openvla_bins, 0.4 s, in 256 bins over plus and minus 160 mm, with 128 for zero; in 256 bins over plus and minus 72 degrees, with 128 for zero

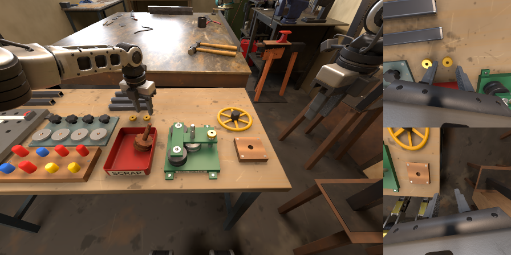R 324 -38 388, 0 70 72, 96 -21 20, 36. L -186 -68 597, 0 70 71, 95 22 -21, 44. Base. Head 0 46. Camera 1232, 0 -70 -72

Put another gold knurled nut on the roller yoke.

128 128 128 128 128 128 84 128 130 130 128 128 128 102 128 128 128 128 128
